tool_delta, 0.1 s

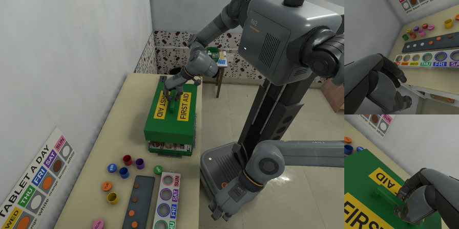R -8 610 680, -1 100 0, -100 -1 6, 10, tips 17 34 123, 25 61 124, 6 59 124, -14 43 56. L 142 639 203, 0 100 0, 80 0 60, 29, tips 17 -24 124, 26 -70 125, 6 -69 125, -13 -40 66. Base. Camera 833, -2 73 69, 100 2 0

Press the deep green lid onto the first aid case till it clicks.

R500499521499500498490t504529487i499485495m500483491r500500500 L500500500500500500499t500500500i500500500r500500500 B500500500
